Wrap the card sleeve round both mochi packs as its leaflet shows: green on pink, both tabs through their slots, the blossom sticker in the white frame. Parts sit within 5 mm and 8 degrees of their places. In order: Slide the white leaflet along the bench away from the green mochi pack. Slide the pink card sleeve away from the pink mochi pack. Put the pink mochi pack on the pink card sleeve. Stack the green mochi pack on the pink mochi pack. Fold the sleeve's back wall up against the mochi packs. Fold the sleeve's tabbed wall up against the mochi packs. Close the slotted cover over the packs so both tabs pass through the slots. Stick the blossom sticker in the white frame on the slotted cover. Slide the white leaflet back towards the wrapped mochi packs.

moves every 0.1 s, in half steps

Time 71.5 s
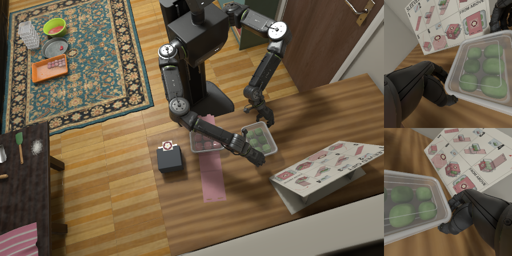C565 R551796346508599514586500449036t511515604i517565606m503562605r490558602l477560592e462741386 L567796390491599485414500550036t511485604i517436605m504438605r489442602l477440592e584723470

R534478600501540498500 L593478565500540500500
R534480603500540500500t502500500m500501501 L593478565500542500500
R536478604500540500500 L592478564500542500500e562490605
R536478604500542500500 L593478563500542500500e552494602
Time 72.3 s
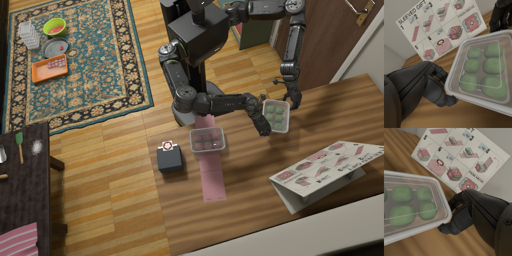C565 R565789381515599508551500414038t511514604i517565606m503563606r490558602l477560592e473726390 L600789412485599492449500586036t511486604i517436605m504438605r489442602l477440592e606721507

R543480611500542500500e592484543 L582476553500542500500
R542480606500540500500e593478551 L576478549499538502500
R529484575500528500500e569480541 L553484533497526501500
R515490539
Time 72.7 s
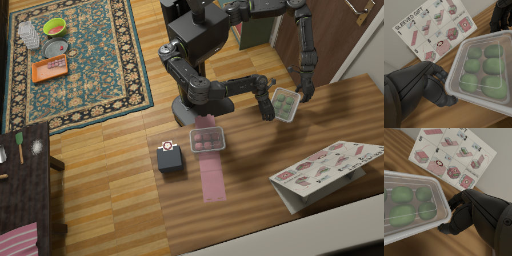C565 R573786399517598504529499404038t511514604i517565606m503563606r490558602l477560592e488722398 L614786420483598495470500596036t511486604i517436605m504438605r489442602l477440592e608725517

L502496504
R497498501
L496496499500500500500
hold
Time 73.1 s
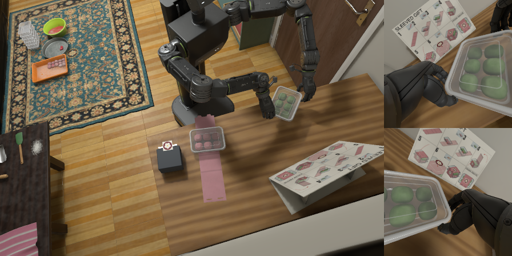C565 R573786400517598504527500404038t512514604i517565606m503563606r490558602l477560592e489721398 L615786421483598495472500596036t511486604i517436605m504438605r489442602l477440592e609725518

hold
hold
B500501495
B499503487
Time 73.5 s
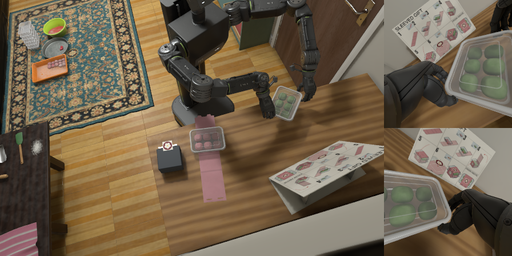C565 R573786400517599504527499404038t512514604i517565606m503563606r490558602l477560592e489721399 L614786420483598495473500596036t511486604i517436605m504438605r489442602l477440592e609725518

B499505477
B499507467
L496496499 B498509458
B497510450
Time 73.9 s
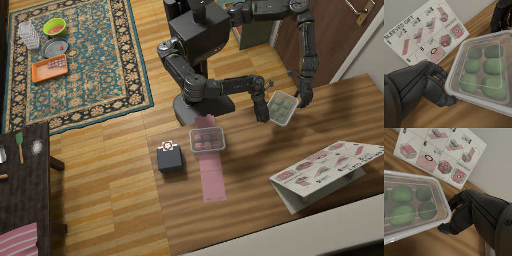C565 R564786394517599503518500402038t512514604i517565606m503563606r490558602l477560592e480721401 L608786410482598497482500598036t511486604i517436605m504438605r489442602l477440592e611725508

B498512443
B498514437
B497515431
B497515426
